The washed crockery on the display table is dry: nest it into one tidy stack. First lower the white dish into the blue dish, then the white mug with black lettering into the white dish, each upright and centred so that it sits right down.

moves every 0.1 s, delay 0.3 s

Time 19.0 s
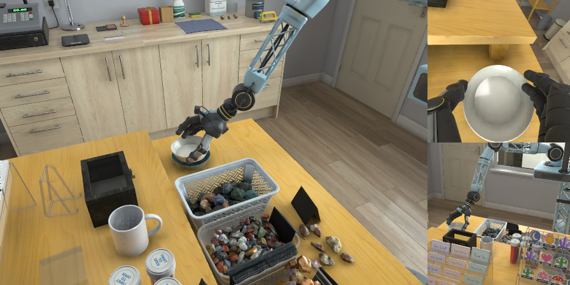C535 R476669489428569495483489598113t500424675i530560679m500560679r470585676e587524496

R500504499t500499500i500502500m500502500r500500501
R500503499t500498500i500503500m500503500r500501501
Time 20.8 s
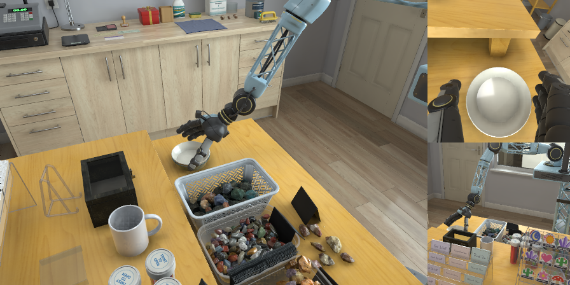C535 R477671489428569496483488598152t500407676i530591678m500590678r470591678e587525496

R502468457498499501500t500510500i500490500m500490500r500490500e484459467
R501471453t500511500i500490500m500490500r500490500e482463463
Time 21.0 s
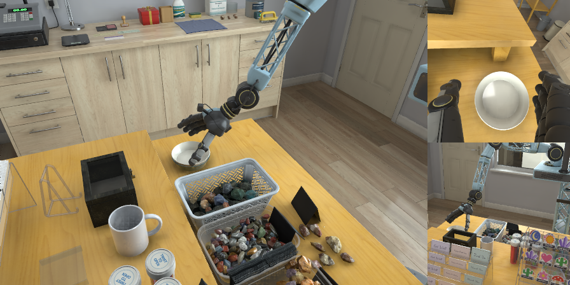C535 R478662485427569495483489598152t500408676i530590678m500590678r470590678e587516495

R499475451499499501500t500509500i500490500m500489500r500490500e485470466
R499478450498499501500t500507500i500490500m500489500r500490500
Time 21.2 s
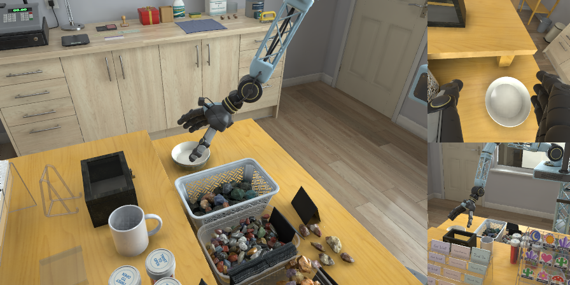C535 R479654478427568494483490598149t500413676i530585678m500585678r470585678e586506491

R499481449498499501500t500506500i500495500m500496500r500490500
R497482449499499501500t500506500i500495500m500496500r500496500
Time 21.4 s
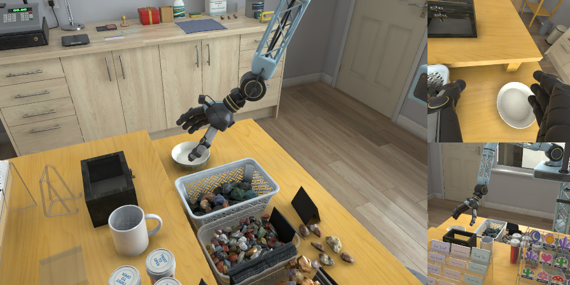C535 R479648468427568493482491598136t500419676i530578678m500578678r470578678e582498483

R497484448499499501500t500507499i500496500m500496500r500496500e488484467
R497486448498499500500t500500501r500498500e488485465
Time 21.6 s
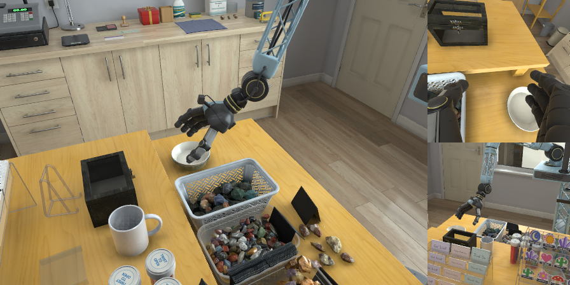C535 R479643457426567492482492598124t500424676i530572678m500571678r470572678e579493476

R497487454498499501500t500497499i500499500m500499500r500500499e485485454
R497489458t500499500i500499500m500499500r500499500e484483444
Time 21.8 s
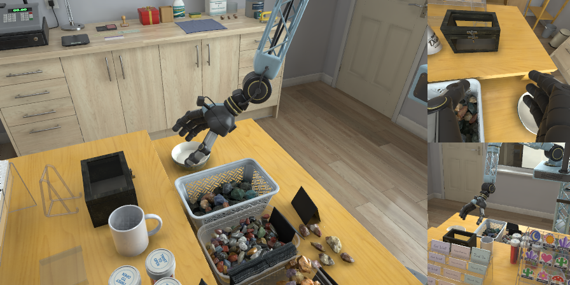C535 R478639447425566491482492598119t500427677i530569678m500570678r470567678e575488468

R497491461t500503499e486484440
R498492463499499500500t500510500i500495500m500495500r500495500e489486439
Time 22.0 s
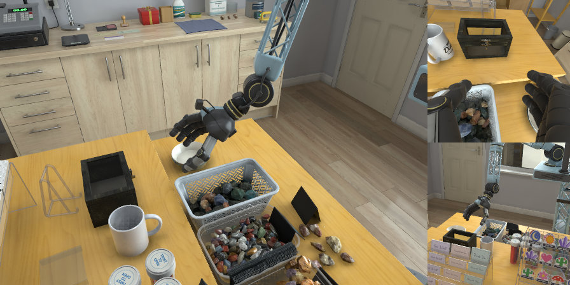C535 R477636436425566490481494598113t500430676i530567678m500567678r470566678e573485461

R498492465t500502500i500499500m500499500r500499500e491489439
R497492464t500503500i500499500m500499500r500499500e494489438
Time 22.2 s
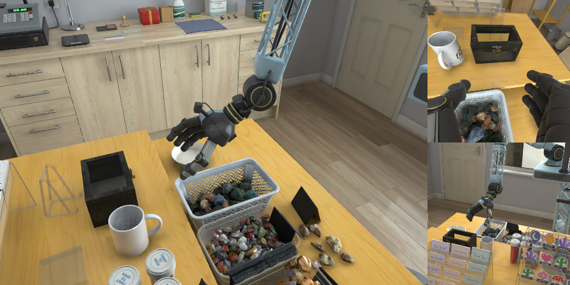C535 R477633427425565489480494598116t500427676i530567678m500566678r470566678e569481449

R497493464500500501500t500499500i500502500m500502500r500502500e496493436
R497493464499500501500e498496436
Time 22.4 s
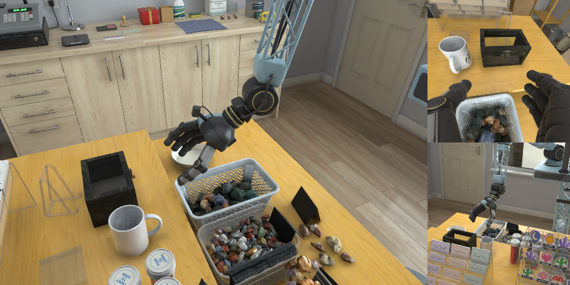C535 R476632419425565488480495598111t500431676i530565678m500565678r470565678e566479437

R496494465e501498436
R495495464500500501500e503500437
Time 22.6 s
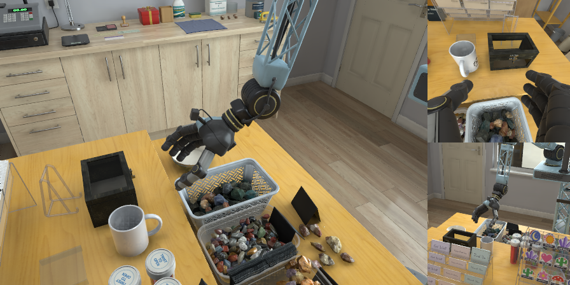C535 R475630411425565487479496598108t500433676i530564678m500564678r470564678e565476424

R495496463499500501500e505504437
R494497463499500501500e507507437
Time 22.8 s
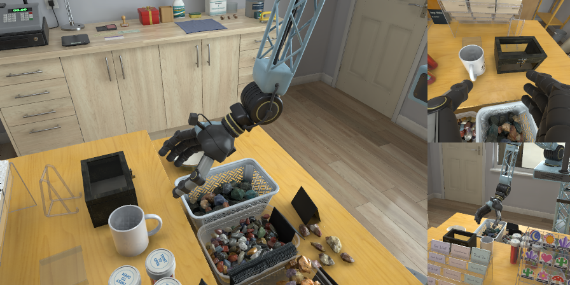C535 R474628404424564486479496598109t500432676i530565678m500565678r470565678e564475411

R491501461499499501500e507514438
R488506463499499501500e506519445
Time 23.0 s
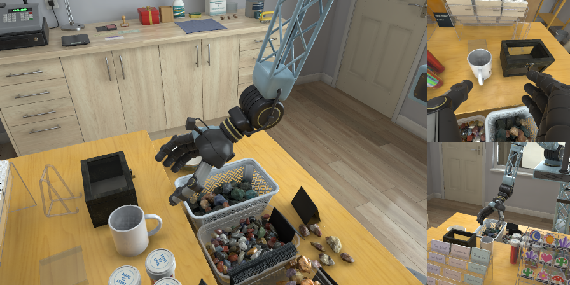C535 R473627396424563486479497598110t500432676i530565678m500565678r470565678e565475398

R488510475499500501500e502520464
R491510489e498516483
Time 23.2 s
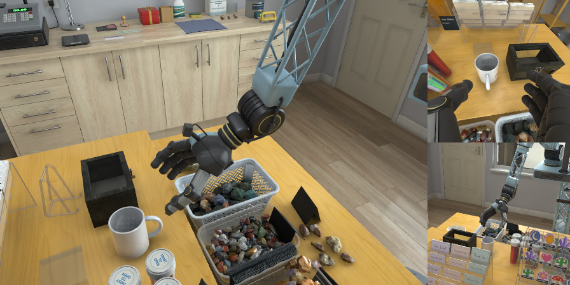C535 R471626390424563485479498598110t500432676i530565678m500565678r470565678e566476385

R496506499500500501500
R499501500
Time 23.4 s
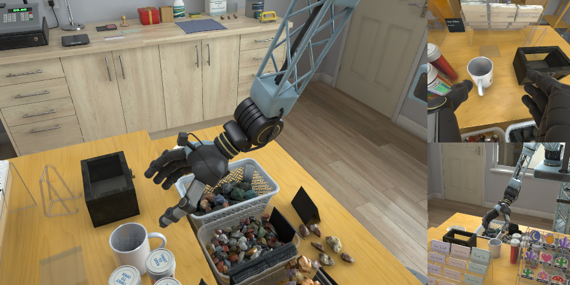C535 R468627380423562483477499597110t500432676i530565678m500565678r470565678e567480373

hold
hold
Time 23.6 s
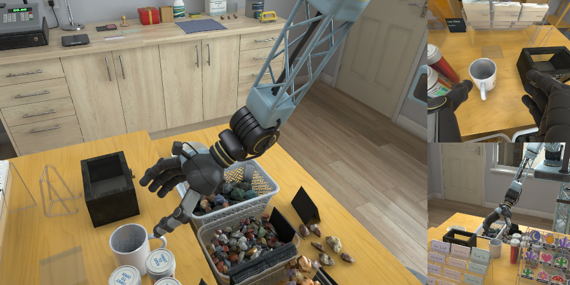C535 R466629377423562483478499597110t500432676i530565678m500565678r470565678e566484369

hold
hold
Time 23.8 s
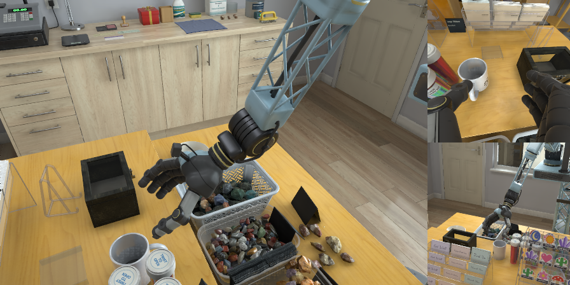C535 R465630377423561483477499597110t500432676i530565678m500565678r470565678e566484369

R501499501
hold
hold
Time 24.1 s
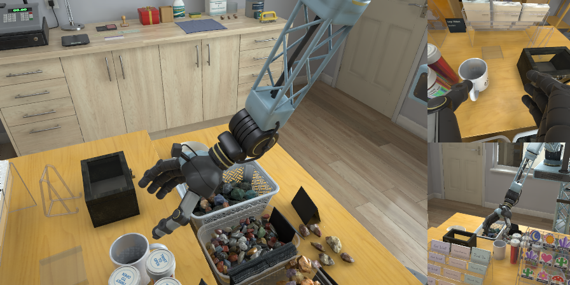C535 R466630377423561483477499597110t500432676i530565678m500565678r470565678e566484369

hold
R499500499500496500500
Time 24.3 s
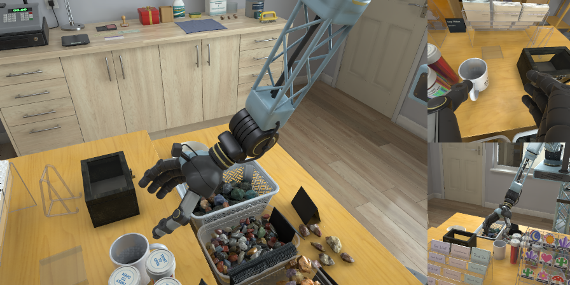C535 R466630377423561483477499597110t500432676i530565678m500565678r470565678e566484369

R498499498500492500500
R498499498500488500500
R497499498499485500500
